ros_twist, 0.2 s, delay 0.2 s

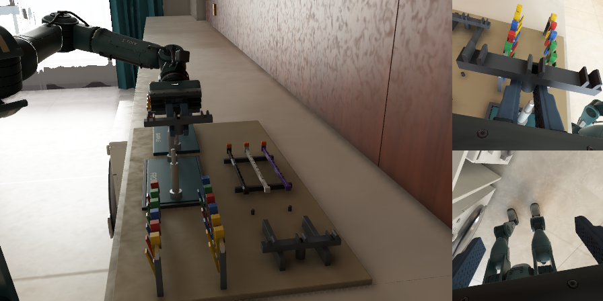R 395 -133 258, 0 0 -100, 0 -100 0, 110. L 291 463 180, 59 -61 -53, -72 -70 0, 17. Base. Camera 878 -189 481, -54 75 -37, 82 58 -2

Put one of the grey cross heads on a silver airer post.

right_twist: {linear: {x: 0.000, y: 0.000, z: 0.000}, angular: {x: 0.00, y: 0.00, z: 0.00}}
right_gripper: {position: 0.110}
left_twist: {linear: {x: -0.005, y: -0.003, z: -0.040}, angular: {x: 0.00, y: 0.00, z: 0.00}}
left_gripper: {position: 0.000}
cmd_vel: {linear: {x: 0.000, y: 0.000}, angular: {z: 0.00}}
